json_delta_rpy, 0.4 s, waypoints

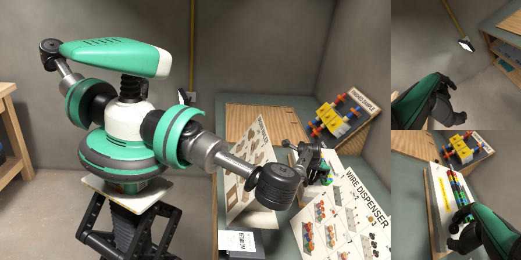R 424 -544 101, 0 -2 -100, 96 -29 1, 40, tips 15 19 124, 24 74 125, 7 74 125, -10 40 66, -22 39 59. L 403 289 250, 1 -1 -100, -83 -56 0, 38, tips 15 -10 124, 16 -83 126, 7 -44 74, -10 -41 66, -21 -39 59. Base. Camera -586 -634 826, 74 46 -49, 54 -84 3

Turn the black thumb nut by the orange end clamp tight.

{"right": {"position": {"x": 1.0, "y": -2.0, "z": -0.8}, "rotation": {"roll": 0.1, "pitch": -0.5, "yaw": 27.1}, "thumb": {"thumb_x": 0.1, "thumb_y": -0.2, "thumb_z": -0.1}, "middle": {"middle_x": 0.0, "middle_y": 0.1, "middle_z": 0.0}, "ring": {"ring_x": -0.1, "ring_y": 0.4, "ring_z": -0.8}, "little": {"little_x": 0.2, "little_y": 0.0, "little_z": 0.0}}, "left": {"position": {"x": 0.4, "y": 0.1, "z": -0.2}, "thumb": {"thumb_x": -0.7, "thumb_y": 0.4, "thumb_z": 0.0}, "index": {"index_x": 0.0, "index_y": -0.7, "index_z": 0.0}, "middle": {"middle_x": 0.0, "middle_y": 0.0, "middle_z": 0.1}, "ring": {"ring_x": 0.0, "ring_y": 0.0, "ring_z": -0.5}, "little": {"little_x": 0.5, "little_y": 0.0, "little_z": -0.3}}, "base": {"forward": -0.2, "left": -0.1, "turn_left": 0.0}}
